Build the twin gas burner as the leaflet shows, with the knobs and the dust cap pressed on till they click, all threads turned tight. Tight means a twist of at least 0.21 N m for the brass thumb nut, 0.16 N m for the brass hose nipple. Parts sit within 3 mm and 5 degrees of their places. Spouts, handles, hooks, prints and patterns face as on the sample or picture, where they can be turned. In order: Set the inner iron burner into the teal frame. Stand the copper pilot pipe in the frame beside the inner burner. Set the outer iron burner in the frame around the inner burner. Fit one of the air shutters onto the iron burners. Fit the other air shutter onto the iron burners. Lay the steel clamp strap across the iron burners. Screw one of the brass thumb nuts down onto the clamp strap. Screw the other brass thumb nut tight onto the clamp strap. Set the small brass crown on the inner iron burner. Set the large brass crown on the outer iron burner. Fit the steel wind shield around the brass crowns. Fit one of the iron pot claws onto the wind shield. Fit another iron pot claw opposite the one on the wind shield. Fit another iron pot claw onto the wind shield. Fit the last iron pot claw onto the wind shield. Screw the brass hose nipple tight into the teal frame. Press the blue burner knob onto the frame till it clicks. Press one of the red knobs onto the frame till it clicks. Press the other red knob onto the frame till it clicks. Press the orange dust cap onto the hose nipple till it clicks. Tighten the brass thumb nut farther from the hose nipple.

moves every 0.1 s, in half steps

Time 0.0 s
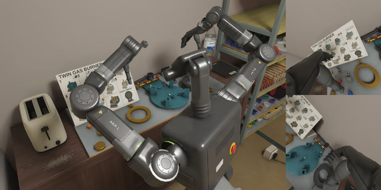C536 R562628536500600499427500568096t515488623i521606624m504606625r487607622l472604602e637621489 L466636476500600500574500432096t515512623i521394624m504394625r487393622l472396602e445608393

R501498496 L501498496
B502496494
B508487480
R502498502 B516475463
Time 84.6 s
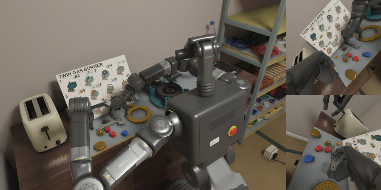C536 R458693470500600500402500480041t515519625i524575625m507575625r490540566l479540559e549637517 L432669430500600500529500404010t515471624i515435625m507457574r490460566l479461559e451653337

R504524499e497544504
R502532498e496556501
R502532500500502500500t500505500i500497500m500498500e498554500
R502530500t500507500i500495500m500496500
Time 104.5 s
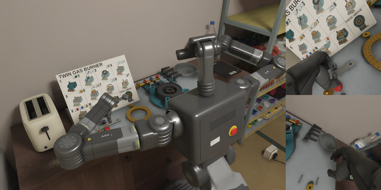C536 R594670558499600500471500596033t515523624i524571626m507571625r490540566l479539560e670645502 L440698470500600500553500415017t517475606i517431607m506456574r490460566l479461560e429646373

L500504498
L500502498
hold
hold
hold
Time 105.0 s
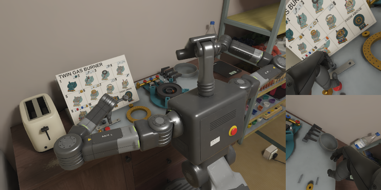C536 R594670558499600500471500596033t515523624i524571626m507571625r490540566l479539560e670645502 L440698469500600500553500415017t517475606i517431607m506456574r490460566l479461560e429646373

L500512500
L500526500
L500536500
L500538500
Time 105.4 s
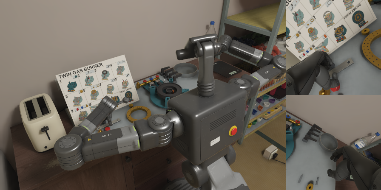C536 R594670558499600500471500596033t515523624i524571626m507571625r490540566l479539560e670645502 L440703470500600500553500415017t517475606i517431607m506456574r490460566l479461560e429647373

L502536498
L502530498
L503526496
Lt501497500i500500503
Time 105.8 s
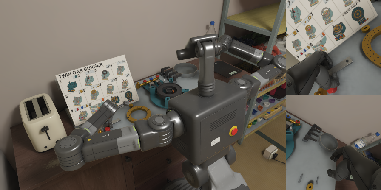C536 R594670557499600500471500596033t515523624i524571626m507571625r490540566l479539560e670645502 L440706470499600502553503415016t517475606i518432604m506456574r490460566l479461560e429648373

Lt501495500i500501504
hold
Lt500497500i500501504
Lt500498500i500501504
